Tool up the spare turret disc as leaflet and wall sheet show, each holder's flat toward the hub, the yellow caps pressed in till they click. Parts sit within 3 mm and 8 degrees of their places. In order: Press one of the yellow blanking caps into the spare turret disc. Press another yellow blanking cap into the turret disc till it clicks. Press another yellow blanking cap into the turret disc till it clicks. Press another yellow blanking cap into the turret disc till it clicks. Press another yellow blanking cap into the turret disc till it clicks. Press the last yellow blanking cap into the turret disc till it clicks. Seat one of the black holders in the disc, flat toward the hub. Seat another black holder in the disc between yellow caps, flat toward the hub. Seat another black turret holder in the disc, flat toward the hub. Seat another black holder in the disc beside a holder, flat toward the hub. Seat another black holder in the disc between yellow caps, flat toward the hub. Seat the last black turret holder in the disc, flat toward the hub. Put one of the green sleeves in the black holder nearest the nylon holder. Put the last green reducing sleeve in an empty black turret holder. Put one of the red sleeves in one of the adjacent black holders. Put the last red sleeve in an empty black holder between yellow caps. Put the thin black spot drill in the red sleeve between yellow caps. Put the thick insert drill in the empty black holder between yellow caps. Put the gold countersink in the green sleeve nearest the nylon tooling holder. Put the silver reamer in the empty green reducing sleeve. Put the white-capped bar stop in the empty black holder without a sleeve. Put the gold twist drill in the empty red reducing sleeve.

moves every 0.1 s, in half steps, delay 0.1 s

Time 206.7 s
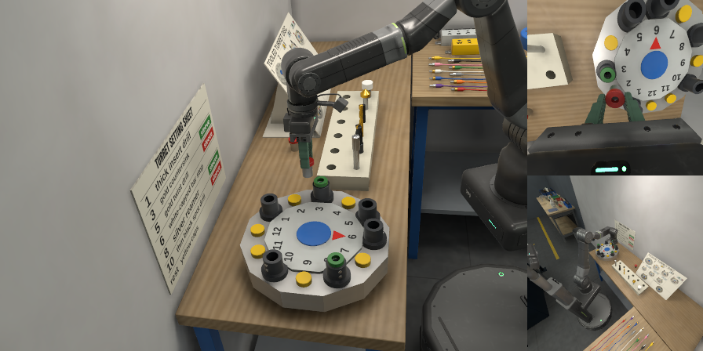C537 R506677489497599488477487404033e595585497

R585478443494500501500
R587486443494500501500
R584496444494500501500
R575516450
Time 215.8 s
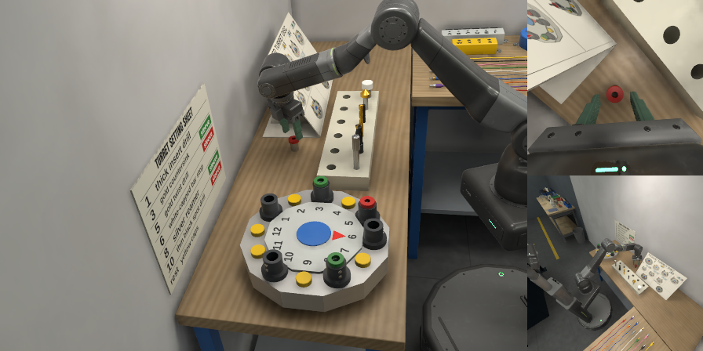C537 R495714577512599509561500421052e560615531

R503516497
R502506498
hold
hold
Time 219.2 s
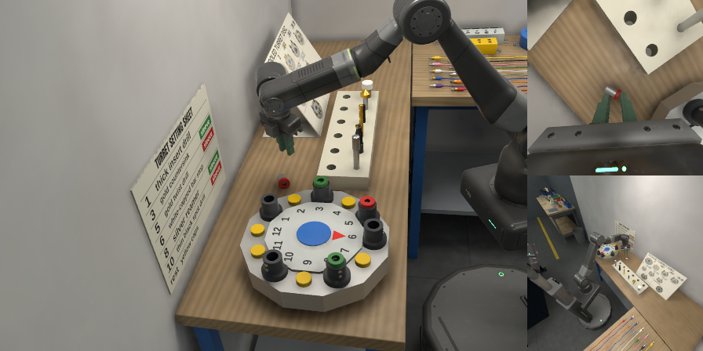C537 R489699533505598517575508435018e568602506

R494514493508466498500
R495512495510464498500
R495510497510464498500
R495508497510466498500
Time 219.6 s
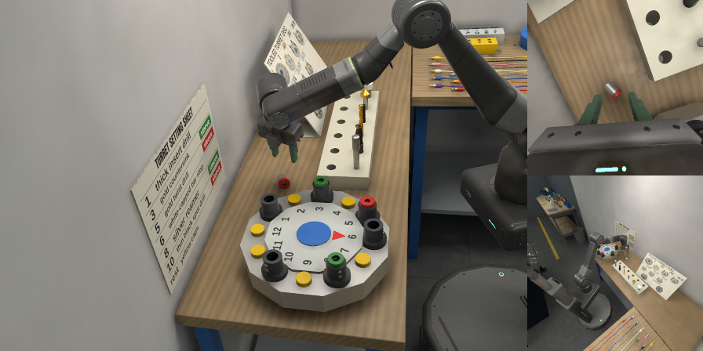C537 R488701532502597524589509455052e568603504

R497508497510466498500
R497510497511466495500
R497508497511466495500
R497510497511466495500
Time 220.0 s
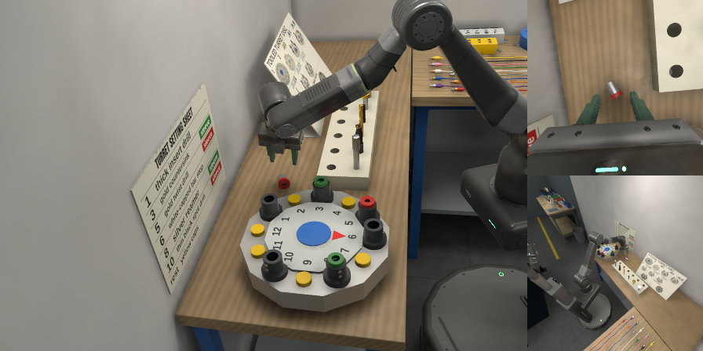C537 R486704531497595532598508484052e568603501

R495512497511468495500
R495516497513468493500
R498520498512468491500
R498526498511472493500
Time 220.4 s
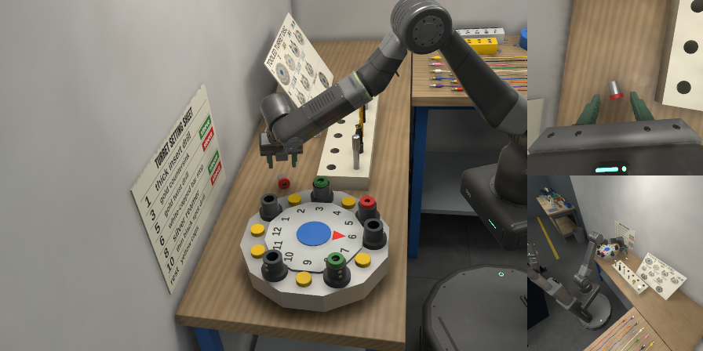C537 R485707531494592539600504506052e566605499

R500530498509476494500
R500520498505486497500
hold
hold
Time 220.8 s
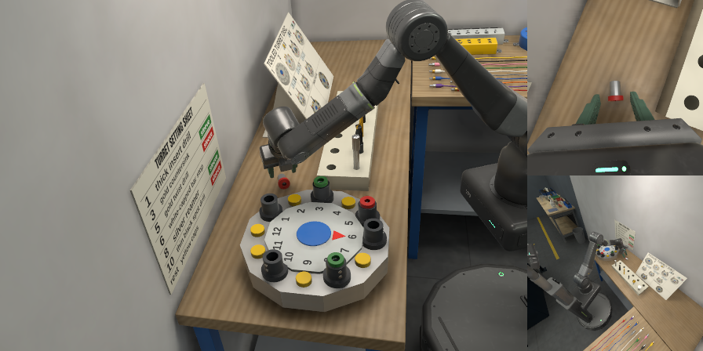C537 R485712531491590543598500521052e564607498

hold
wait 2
R502498502
hold
R502500502
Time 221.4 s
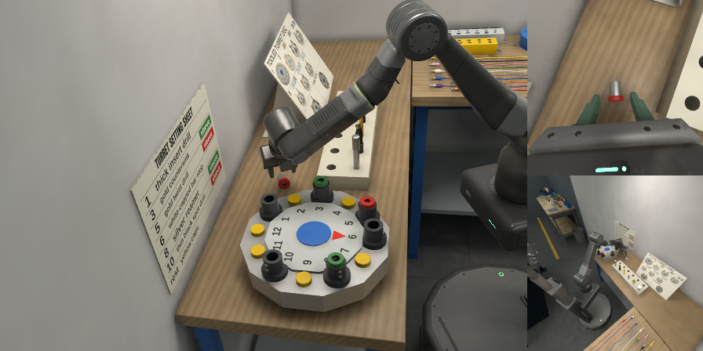C537 R485712531491590543598500521052e564607498

hold
hold
R502522500500502500500
R502544500500504500500
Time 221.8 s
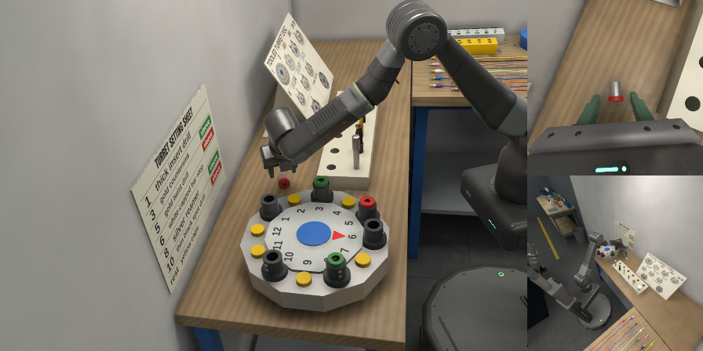C537 R485716531492590543598500519052e563608498

R502548500
R502538500500502500466
R502522500
R502508500
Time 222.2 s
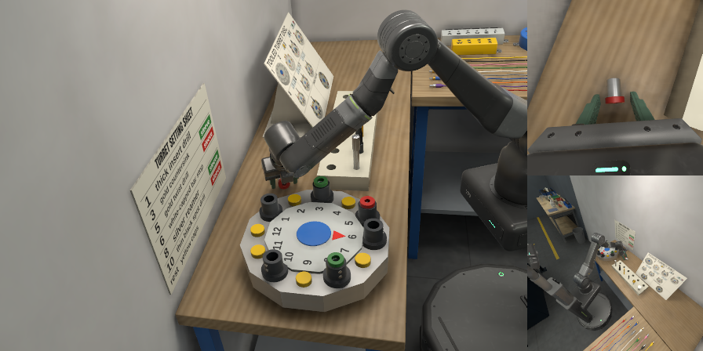C537 R485723531493590543598499518035e559612498

hold
hold
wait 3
R502492500
R502486500498500500500
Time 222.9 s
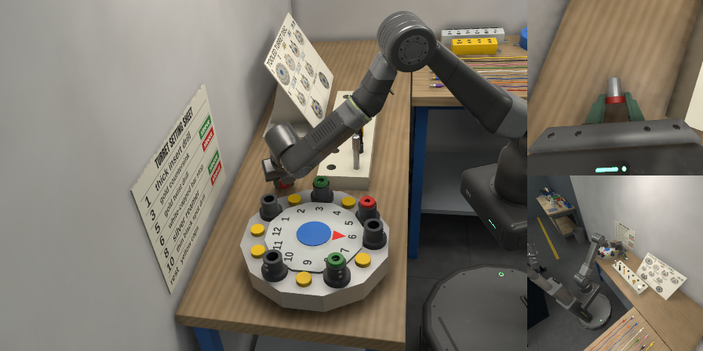C537 R485723531493590543598499518033e560612498

R502482498487500499500
R503482495474500496500
R503484495466500494500
R503486493466500494500
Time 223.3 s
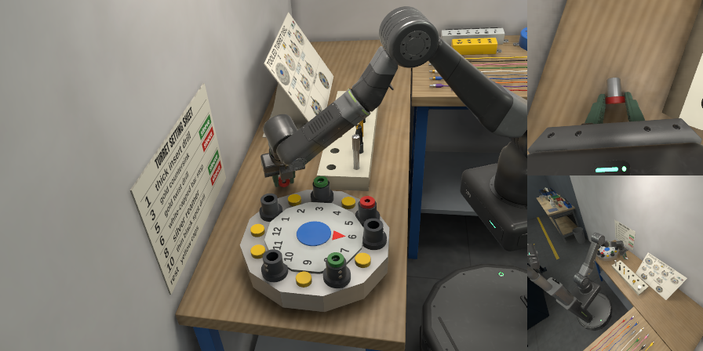C537 R485720530495595530598500518033e561609502

R503488493466500494500
R503488493466500494500
R503488493466500494500
R503488493466500494500
